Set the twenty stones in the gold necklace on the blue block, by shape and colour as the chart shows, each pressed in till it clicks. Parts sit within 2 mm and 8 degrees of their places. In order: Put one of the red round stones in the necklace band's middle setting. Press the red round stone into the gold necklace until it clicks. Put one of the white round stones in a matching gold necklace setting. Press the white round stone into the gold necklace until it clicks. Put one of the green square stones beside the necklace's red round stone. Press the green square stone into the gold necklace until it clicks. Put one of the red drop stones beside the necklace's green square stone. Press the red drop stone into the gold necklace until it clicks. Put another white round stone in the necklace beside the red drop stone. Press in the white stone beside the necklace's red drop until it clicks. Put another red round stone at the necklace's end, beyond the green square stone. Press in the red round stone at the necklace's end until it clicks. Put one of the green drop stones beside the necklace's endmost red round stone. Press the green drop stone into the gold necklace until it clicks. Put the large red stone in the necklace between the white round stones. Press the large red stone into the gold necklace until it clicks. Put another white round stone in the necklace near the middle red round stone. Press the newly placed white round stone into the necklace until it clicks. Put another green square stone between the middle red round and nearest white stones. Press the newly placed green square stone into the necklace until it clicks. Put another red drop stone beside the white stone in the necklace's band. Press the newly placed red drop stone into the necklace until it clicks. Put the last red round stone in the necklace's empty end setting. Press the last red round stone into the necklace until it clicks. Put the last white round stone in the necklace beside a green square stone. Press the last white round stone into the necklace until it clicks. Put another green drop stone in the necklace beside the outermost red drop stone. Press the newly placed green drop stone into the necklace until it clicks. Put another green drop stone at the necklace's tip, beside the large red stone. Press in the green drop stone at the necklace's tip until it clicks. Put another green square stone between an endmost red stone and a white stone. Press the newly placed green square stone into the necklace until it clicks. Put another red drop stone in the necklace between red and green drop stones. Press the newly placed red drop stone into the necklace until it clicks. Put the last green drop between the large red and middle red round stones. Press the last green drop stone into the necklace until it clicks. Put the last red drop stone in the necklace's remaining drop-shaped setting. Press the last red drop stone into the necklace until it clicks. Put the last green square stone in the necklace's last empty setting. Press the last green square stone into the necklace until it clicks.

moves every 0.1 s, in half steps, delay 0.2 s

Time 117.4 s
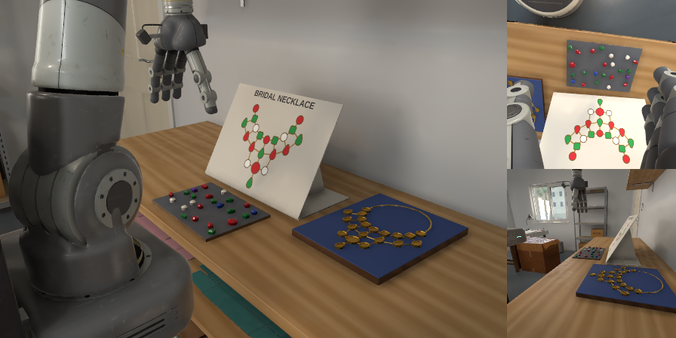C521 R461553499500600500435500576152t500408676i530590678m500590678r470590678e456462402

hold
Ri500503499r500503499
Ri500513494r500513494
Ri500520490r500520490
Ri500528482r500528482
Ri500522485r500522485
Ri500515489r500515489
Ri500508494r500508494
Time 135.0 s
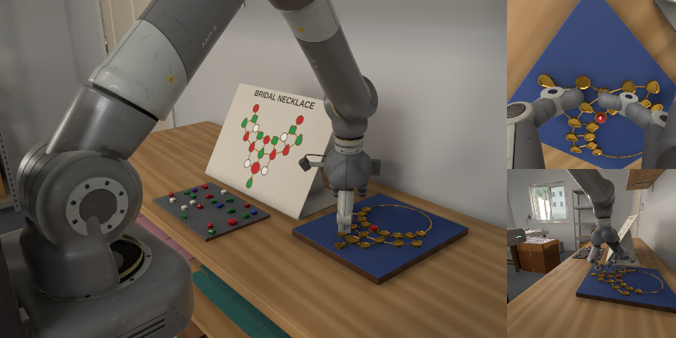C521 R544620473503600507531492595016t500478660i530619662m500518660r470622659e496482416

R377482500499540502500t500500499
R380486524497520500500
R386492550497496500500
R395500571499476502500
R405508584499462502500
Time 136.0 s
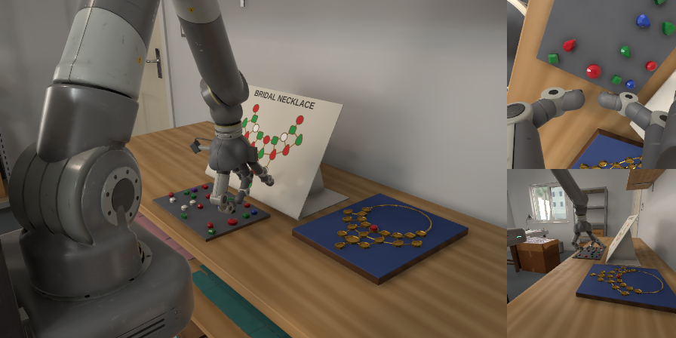C521 R484617493503600506543493590015t500480658i530619662m500518660r470622659e465474426

R403514586503480500500
R404510581501486498500
R408506571
R420504560502498501500
R440506543
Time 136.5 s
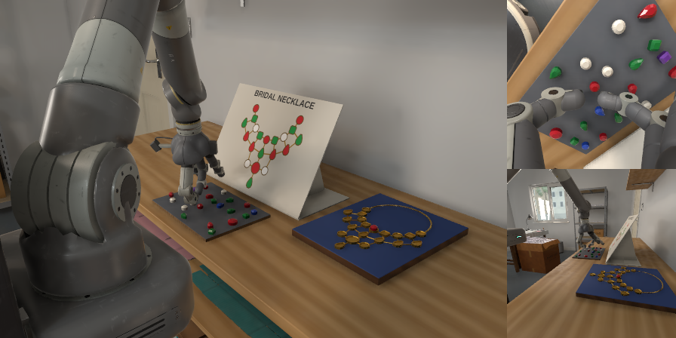C521 R458621517502600506521494598015t500480658i530619662m500518660r470622659e456484441

R458510527502502501500
R479506516
R493502505
hold
hold
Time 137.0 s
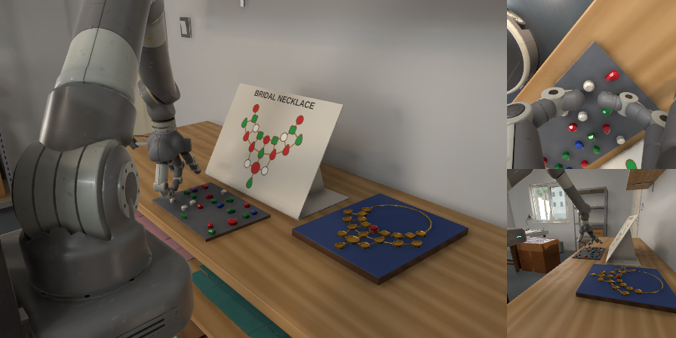C521 R442623528502600506521494598015t500480658i530619662m500518660r470622659e449491448

R500508497
R498518496
R498522496
R500520497
R501514498
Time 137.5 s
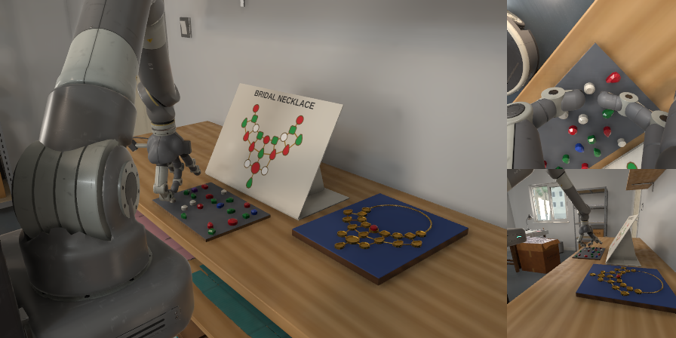C521 R442625528501600507521493598015t500480658i530619662m500518660r470622659e449491448

R500508500
R500504500
hold
hold
hold
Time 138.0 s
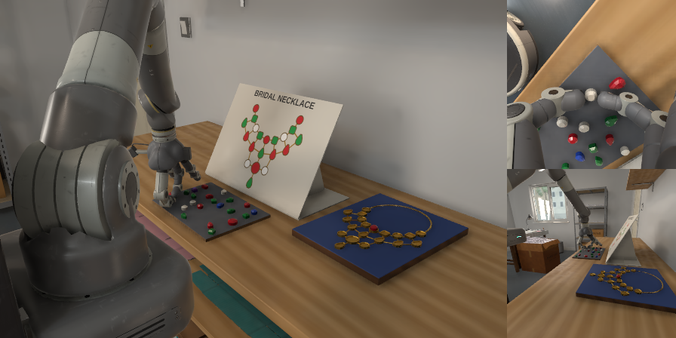C521 R442628527501600507521493598015t500480658i530619662m500518660r470622659e449493450

Rt500505500m500495500r500503497
hold
Rm500495500
Rt500499500m500499500r500503497
Rt500500499i500504496m500497498r500501499
Ri500502498r500499500
R500498500t500502499i500501499m500497498r500499501
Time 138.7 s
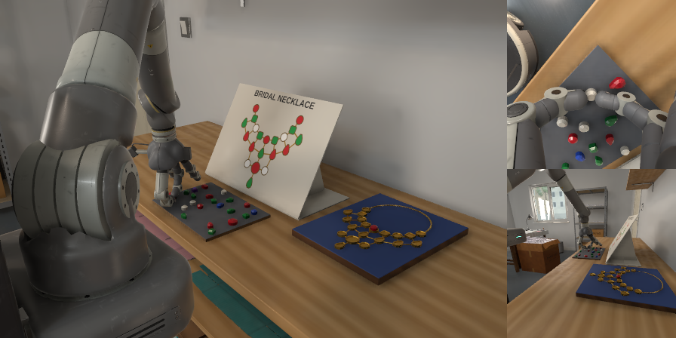C521 R442628527501600507521493598010t500482658i530619662m500515661r470621660e449493450

R500492500
R500484500i500502498r500501499
R500476500501502498500
R510472495501506498500
R523474485500514500500r500498501
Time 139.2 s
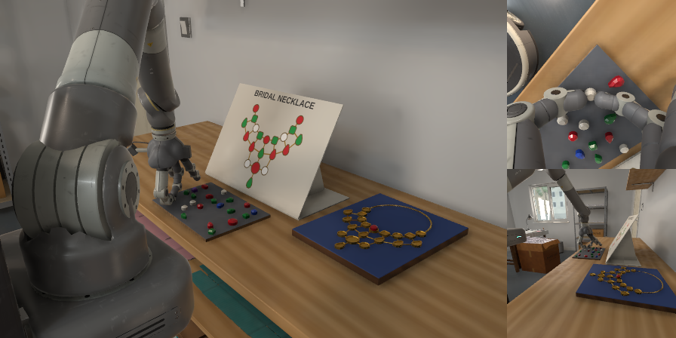C521 R442626527501600507521493598009t500482658i530616665m500514660r470619662e449492449

R543482471500528500500r500497502
R563494457500542500500
R579498441499550502500i500505496m500498500r500497502
R589496429499556502500
R593492422500556500500
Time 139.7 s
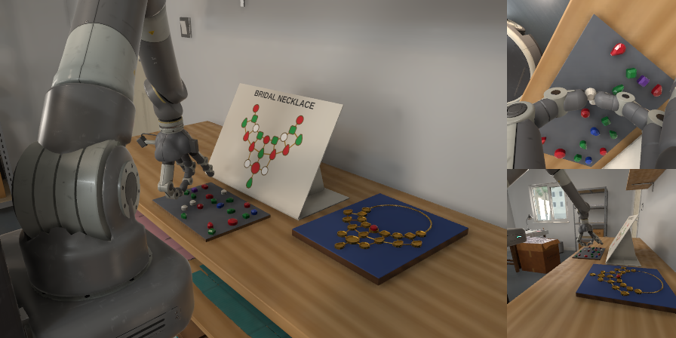C521 R451621521504600507541492591009t500482658i530614666m500514660r470616664e450486443

R590490416498552499500
R585492412498546499500
R584494411500540500500
R582496410500532500500
R585498410498522499500
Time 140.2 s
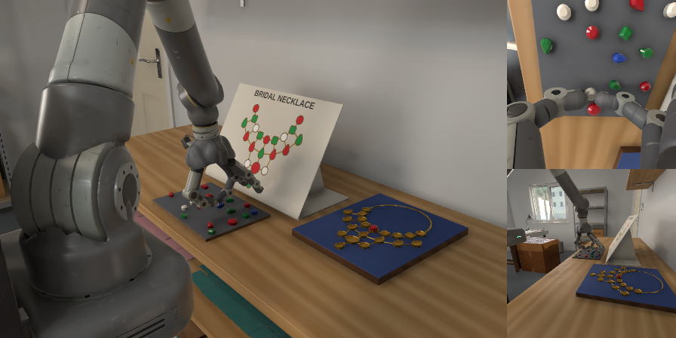C521 R476619500506600505580493560008t500482658i530615665m500514660r470614665e455477433

R587498414
R592500423497496500500
R601502437497478500500
R610504454498462499500
R617504474500448500500
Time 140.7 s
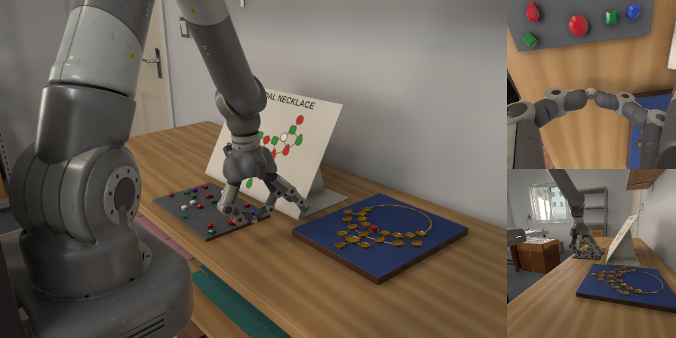C521 R500619476506600504588493547008t500482658i530615665m500514661r470614665e465471422

R620504489500438500500
R618506503500436500500
R606506512500440500500
R583504513500452500500
R561500512501466498500
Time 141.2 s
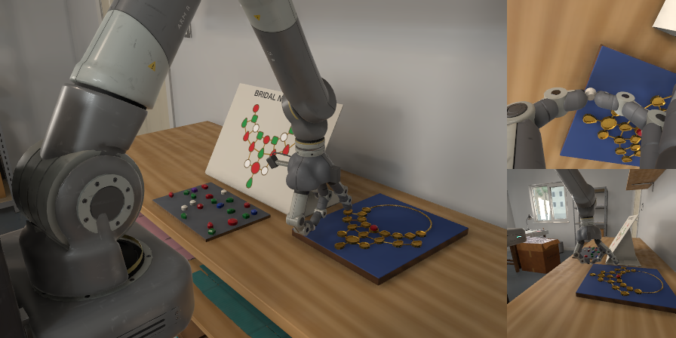C521 R531620470504600506555493584008t500482658i530615665m500514661r470614665e487476416

R535500509501478498500
R513500503
R503500500
hold
R500500500
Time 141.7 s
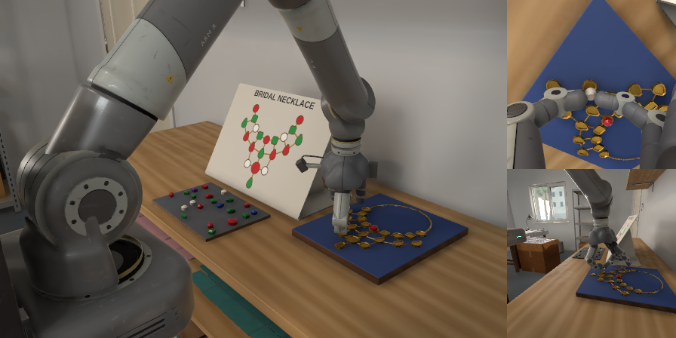C521 R546621472502600506528493596008t500482658i530615665m500514661r470614665e498482415

R500504500
R500510500
R500514500
R500514500
R500512500
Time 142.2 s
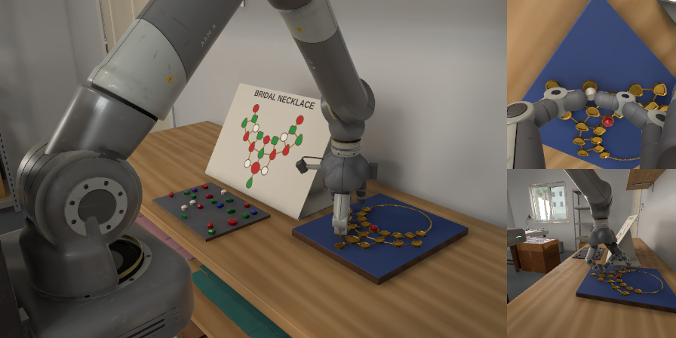C521 R546622472502600507528493596008t500482658i530615665m500514661r470614665e498483415

R500508500
R500506500
hold
hold
Ri500502498m500498499
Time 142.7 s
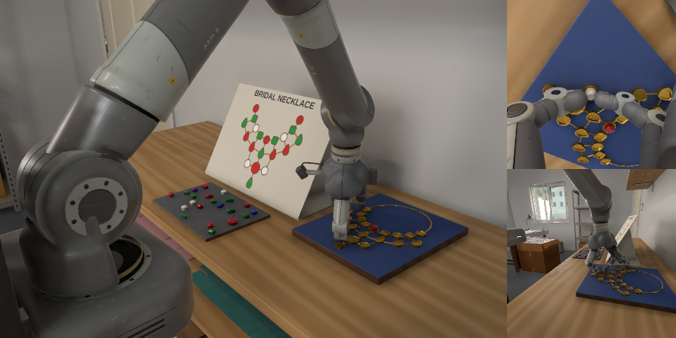C521 R546624472502600507528493596008t500482658i530615665m500514661r470614665e499484416

R500502500t500501500i500501499m500499500
Rt500499500i500501500m500501500
R500498500t500497500m500502500
R502494501t500496500m500504500
R502488504t500498500i500504497m500504500r500502498
R504486514i500506495r500506495
R506490524i500507494r500509494
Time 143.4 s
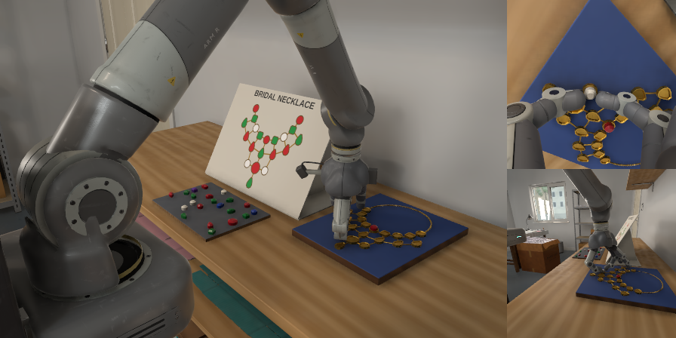C521 R546624472502600507528493596013t500480658i530615665m500516660r470614665e499484416

R505498522i500506495
R504504514i500505496r500505496
R503512505r500502498
R500520500i500501499r500502498
R498522499
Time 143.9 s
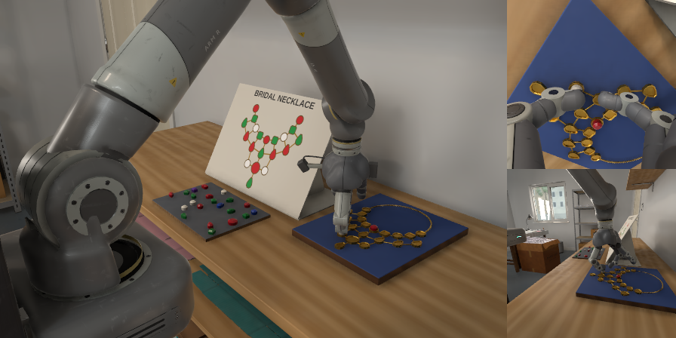C521 R547623477502600507528493596016t500480658i530624658m500518660r470623659e499485418

R500524500
R500522503t500498504
R500520503i500502498
Rt500497506
R500520503503498500500t500496507
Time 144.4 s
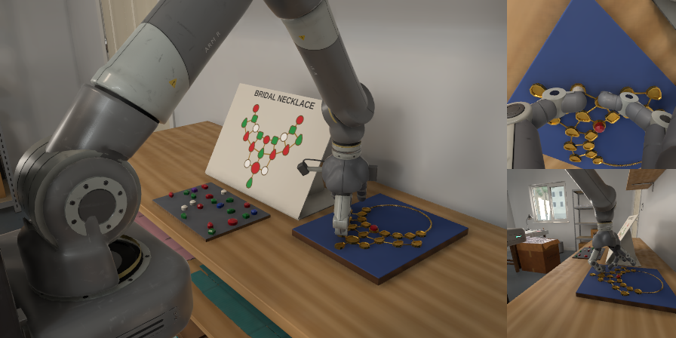C521 R547624476502600506529494596013t500482654i530623659m500518660r470624657e500486419

hold
Rt500495508
R500518503t500495509
R500514503t500494509
R500508503t500494509
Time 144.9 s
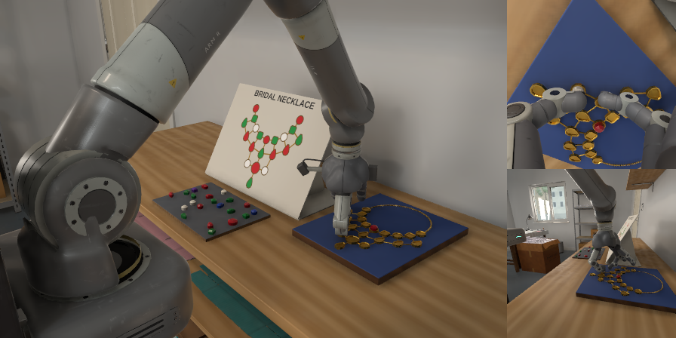C521 R547624476502600506528493596013t500482655i530623659m500518660r470624657e500486419

R500502503t500493508
R497496500503502500500
R484494491502510501500
R463492482500522500500t500495503
R439494476501536498500t500497501
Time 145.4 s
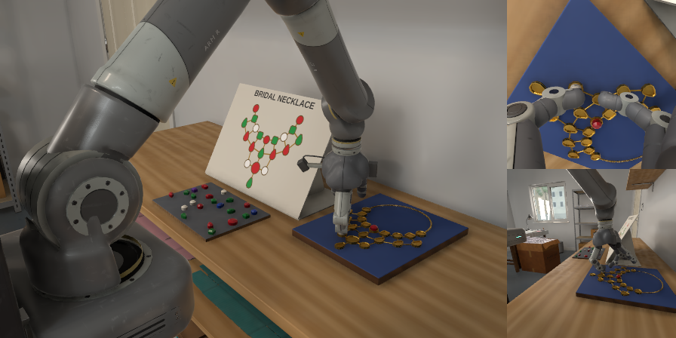C521 R547622477502600507530493595017t500479662i530623659m500518660r470624657e499485418

R418496472500544500500t500500498
R403494472500548500500t500503495i500503497
R394492473500546500500t500504495
R394494483500532500500
R399496495499516502500t500502498
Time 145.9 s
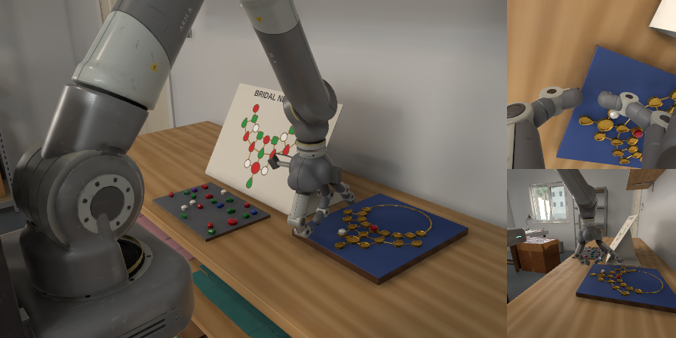C521 R526620470505600506563492577018t500477661i530623659m500518660r470624657e485476417

R400500512499494502500
R396504529499474502500
R394506541497460500500
R396508545497456500500
R404506542500464500500
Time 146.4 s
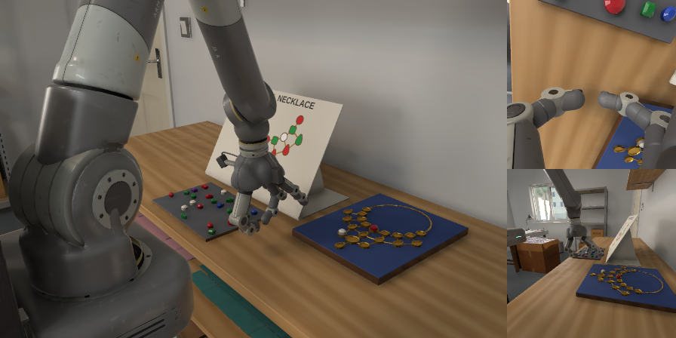C521 R497620473505600506561492579016t500480658i530622659m500518660r470624657e470470417

R413504534502476501500
R432506524500486503500
R454510516500492503500
R478508507
R494502500500500500500
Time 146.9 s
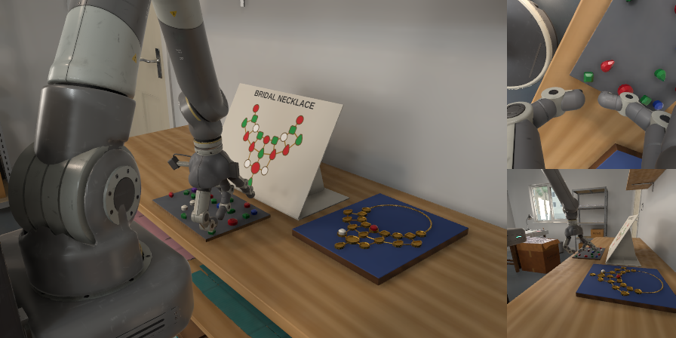C521 R474622482503600506539493592016t500480658i530622659m500518660r470624657e462471422

hold
hold
R499510502
R497520500
R497522500
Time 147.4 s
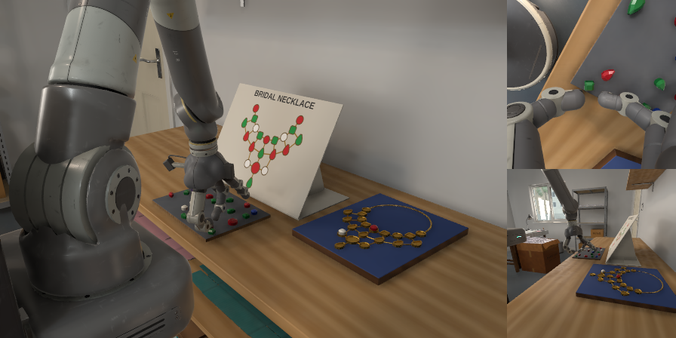C521 R473623483503600506539493592016t500480658i530622659m500518660r470624657e461472424

R498520499
R501514498
R500510500
R500504500
hold
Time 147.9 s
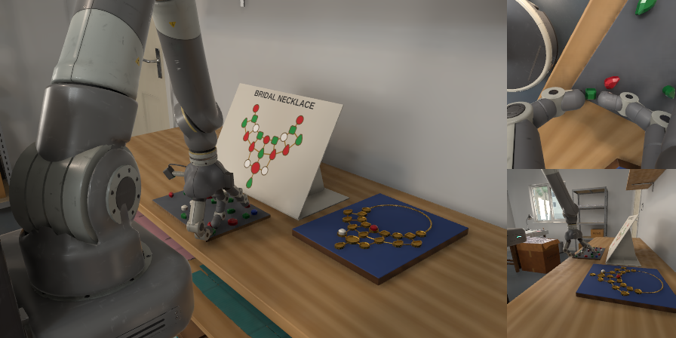C521 R472628482503600506539493592016t500480658i530622659m500518660r470624657e461474428

hold
Rt500504500i500502498m500494500
hold
Rt500504500
Rt500504500i500503497m500494500
Rt500500499m500498498r500500501
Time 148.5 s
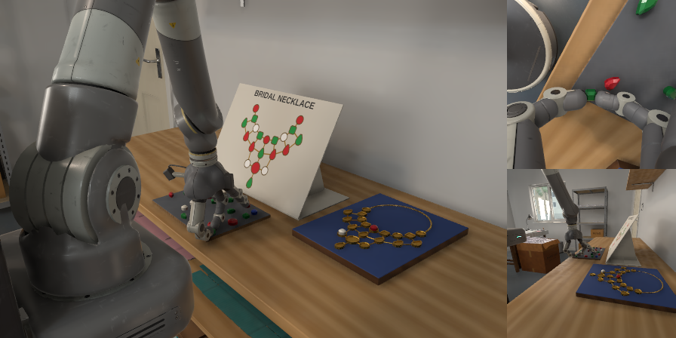C521 R472628483503600506539493592009t500482658i530621660m500514661r470624657e461474428

Ri500501499m500497498r500496504
R500498500i500499500r500493506
R500494500t500502499i500499501m500497499r500495504
R500484500
R500476500r500497502
R510472495502504501500i500501499r500496503
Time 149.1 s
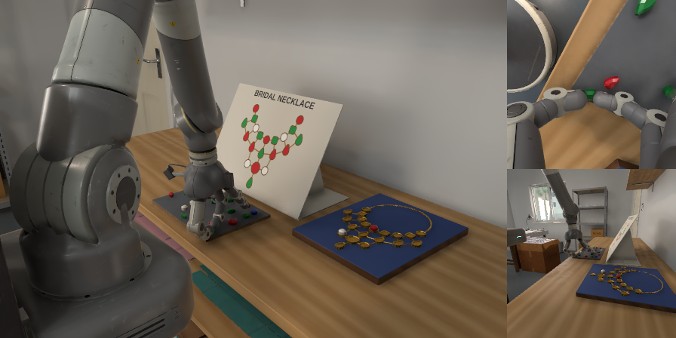C521 R472628483503600506539493592007t500482658i530618663m500512660r470620661e461474427

R526476488500512500500
R548480481500522500500r500497502
R572486472500536500500i500499501
R594488464500546500500
R609488464500552500500
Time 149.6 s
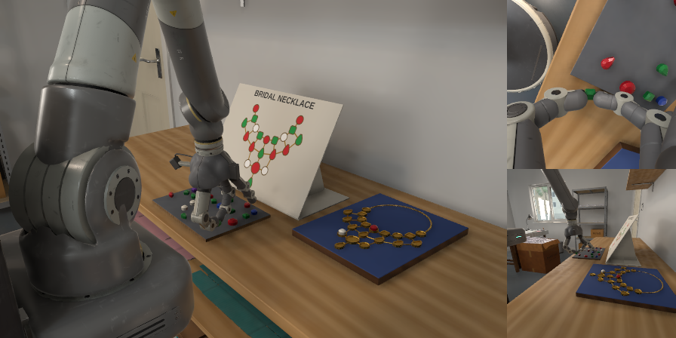C521 R478621480504600507547492588007t500483658i530618662m500512660r470615665e462471421

R615490470500550500500i500500499
R614494474500540500500
R616498481498528499500e538516508
R621500485498518499500e545522512
R624504490
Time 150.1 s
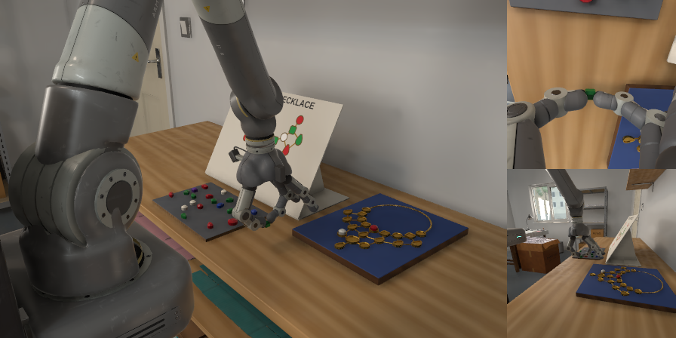C521 R504618472505600505578493562007t500483658i530617664m500512660r470614665e470471418

R627506496500498500500
R625506502500490500500
R624506506501488498500
R618506506501490498500
R605504506501494498500
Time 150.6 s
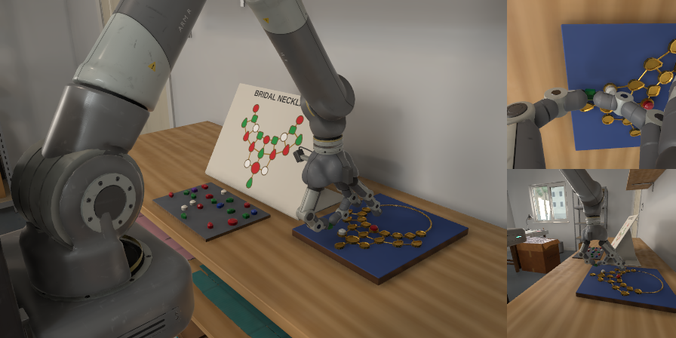C521 R541619469505600503583494555007t500483658i530613667m500512660r470614665e487479421

R587504506
R563502504
R537502503
hold
hold
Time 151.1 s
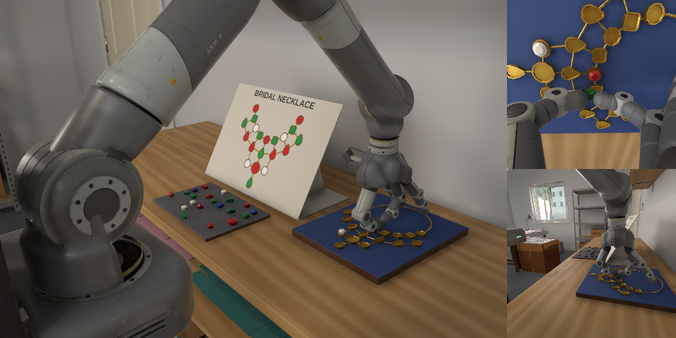C521 R566621471505600504580494560007t500483658i530613667m500512660r470614665e502490422

R498498499500502497500
hold
R500500500
hold
R500504500
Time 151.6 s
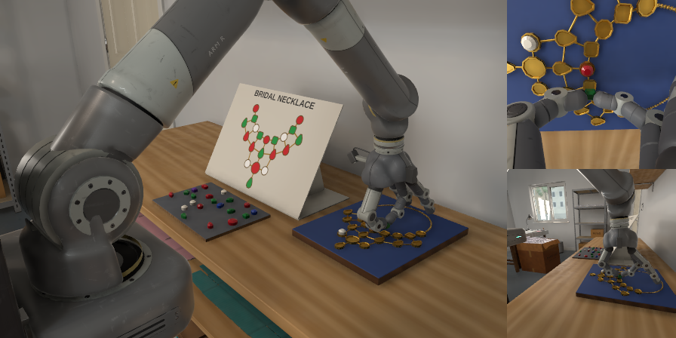C521 R569621471506600504581493559007t500483658i530613667m500512660r470614665e502491422

R500510500
R500514503
R502514501502500501500
R500512500
R498508499
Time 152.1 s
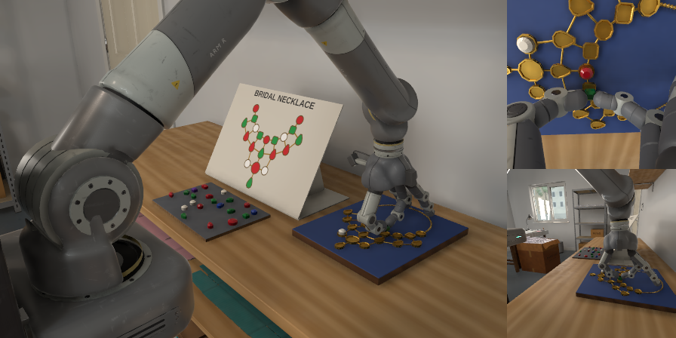C521 R569623471506600504581493559007t500483658i530613667m500512660r470614665e503492423

R499506502
R500502500
hold
hold
hold
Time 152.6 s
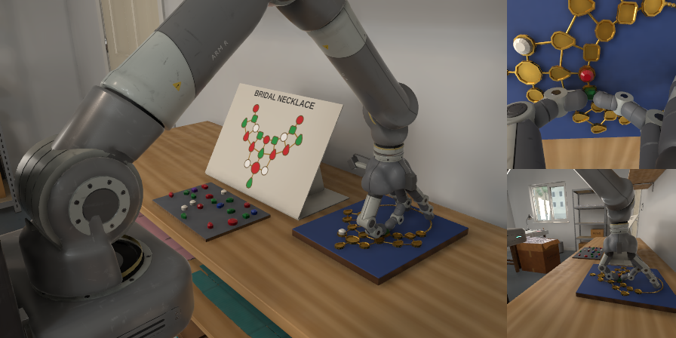C521 R569625471506600505581493559007t500483658i530613667m500512660r470614665e504493423

R500502500t500501500i500503498m500499500
Rt500500499i500501500m500499500
Rt500498500m500502500
R500500500t500497500m500503500
R500492500t500496500i500498501m500505500
R503486503t500498500i500501499m500505500r500502498
R512486508i500507495r500506495
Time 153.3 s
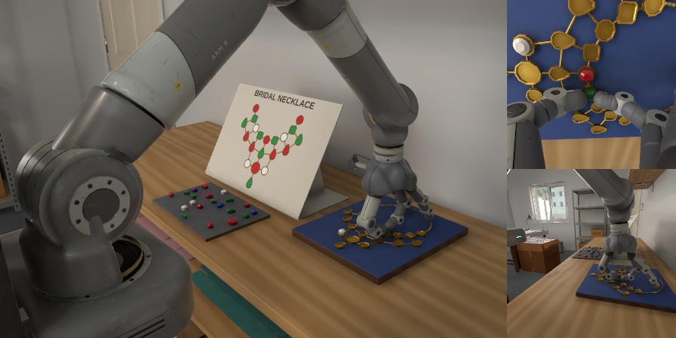C521 R569625471506600505581493559009t500481658i530613666m500514660r470614665e504493423

R520492514i500510492r500508494
R518498513i500509493
R513504509i500505496r500505496
R505512504r500503498
R500520500i500504497
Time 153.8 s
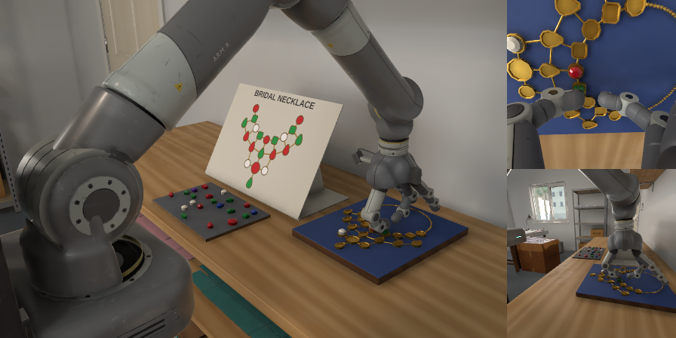C521 R572622474506600505581493559016t500479658i530619662m500518660r470621660e504494424

R498522499t500500501r500501499
R500524500
R502522501t500499504
Rt500498505r500504496
Rt500498506r500505496
